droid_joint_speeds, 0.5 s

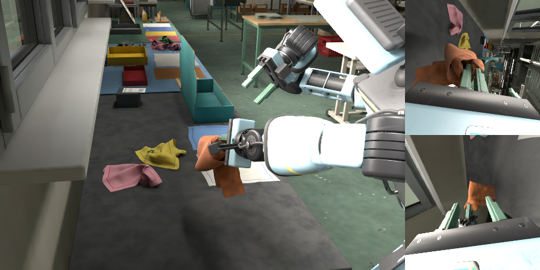R joints 110 42 -47 128 71 -90 136, 488 -122 360, 65 41 -64, -54 -34 -77, 60. L joints 150 40 -128 112 100 2 82, 570 46 275, 47 -81 -35, -6 -43 90, 8. Torso joints 396. Base. Camera 553 1015 710, 6 -92 -40, -100 -7 2

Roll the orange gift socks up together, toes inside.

[0.00, 0.00, 0.00, 0.00, 0.00, 0.00, 0.00, 0.45, 0.04, -0.03, 0.08, -0.03, -0.38, -0.02, -0.19, 0.93, -0.001, 0.000, 0.000, 0.000]
